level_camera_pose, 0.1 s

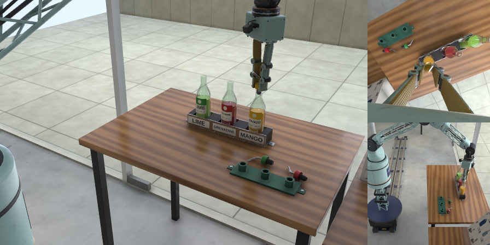R 265 515 1305, 0 100 0, -40 0 92, 28. Base. Camera 747, 0 46 89, 100 1 0
R566629576500600500460500592028 B500500500

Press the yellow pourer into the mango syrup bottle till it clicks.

R566629576500600500494500600020
